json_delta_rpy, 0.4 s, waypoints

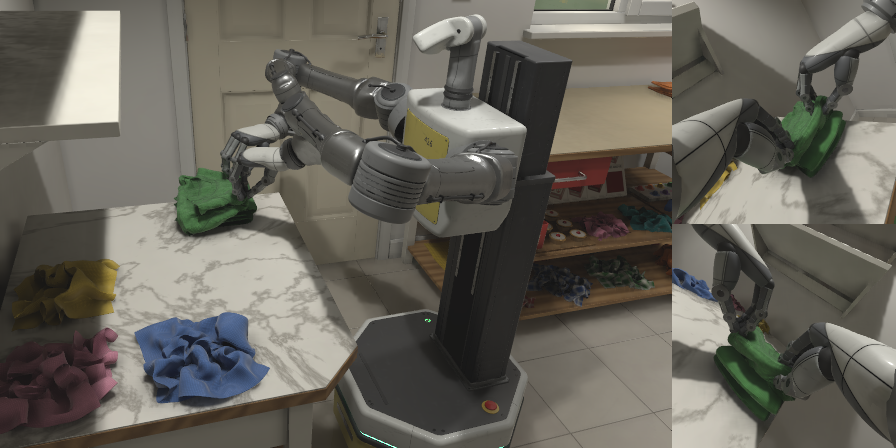R 542 -125 870, 48 22 -85, 77 35 53, 6, tips 17 42 133, 26 64 136, 7 65 136, -12 58 131. L 536 -10 882, 28 -20 -94, -77 54 -34, 0, tips 18 -47 132, 25 -61 135, 7 -59 134, -11 -55 132. Base. Camera 743 1146 1457, -30 -82 -49, -95 31 5

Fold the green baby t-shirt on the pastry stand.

{"right": {"position": {"x": -4.5, "y": 6.0, "z": -0.8}, "rotation": {"roll": 0.1, "pitch": 0.2, "yaw": 0.0}, "grip": 0.00, "thumb": {"thumb_x": 1.7, "thumb_y": 16.5, "thumb_z": -6.9}, "index": {"index_x": -2.2, "index_y": -12.8, "index_z": -4.9}, "middle": {"middle_x": -0.4, "middle_y": -8.3, "middle_z": -3.6}, "ring": {"ring_x": 0.1, "ring_y": -0.1, "ring_z": 0.4}}, "left": {"position": {"x": -6.4, "y": 4.6, "z": -1.6}, "rotation": {"roll": -0.4, "pitch": -0.8, "yaw": 0.0}, "thumb": {"thumb_x": 0.9, "thumb_y": -13.6, "thumb_z": -5.2}, "index": {"index_x": -1.9, "index_y": 9.5, "index_z": -3.4}, "middle": {"middle_x": -0.3, "middle_y": 4.7, "middle_z": -2.1}, "ring": {"ring_x": 0.0, "ring_y": 0.1, "ring_z": 0.0}}, "base": {"forward": -0.2, "left": 0.3, "turn_left": 0.0}}
